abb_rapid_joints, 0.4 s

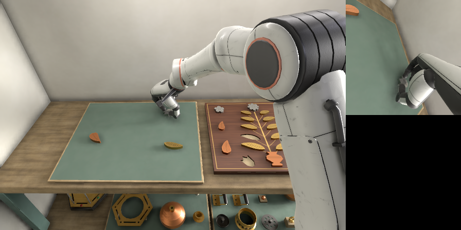R joints -33 33 92 10 20 -44, 650 413 16, 16 -12 -98, 57 82 -1, 12, tips 24 41 154, 25 88 156, 9 62 100, -14 58 89, -30 56 81. Torso joints 377. Base. Camera -35 213 605, 74 19 -65, 22 -97 -4
MoveAbsJ [-33.2,33.1,92.1,10.1,20.0,-44.0], vmax, fine, tool0;
g_MoveTo 12.4;
Set_thumb [24.3,41.3,154.0];
Set_index [25.5,88.3,155.7];
Set_middle [8.9,61.7,100.2];
Set_ring [-14.1,57.8,89.2];
Set_little [-30.1,56.4,80.6];
Set_torso [377.1];
Set_base [0.0,0.0,0.0];

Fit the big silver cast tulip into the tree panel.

MoveAbsJ [-33.3,31.7,91.6,8.0,22.2,-43.0], vmax, fine, tool0;
g_MoveTo 0.0;
Set_thumb [24.7,46.6,153.2];
Set_index [25.5,83.4,154.9];
Set_middle [8.9,62.7,95.8];
Set_ring [-14.1,58.8,86.2];
Set_little [-30.4,56.7,77.6];
Set_base [-0.1,0.1,0.0];
